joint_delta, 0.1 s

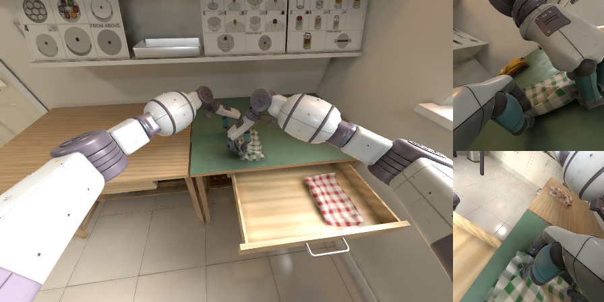R joints 93 44 -64 95 89 -77 -43, 727 -155 810, -1 -17 -98, 4 98 -17, 1, tips 22 51 150, 30 72 154, 6 73 153. L joints 104 13 -78 57 109 -55 -55, 872 -151 808, 1 -18 -98, -7 98 -18, 2, tips 22 -48 151, 29 -70 153, 6 -71 153. Torso joints 372. Base. Head -9 46. Camera 236 -12 1323, 69 -10 -72, -15 -99 0

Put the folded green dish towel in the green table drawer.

R512504507507506484505499t501507498i500491497m500498499 L511498505507496492517498t501492497i500505498m500502499 B500500500 E499500
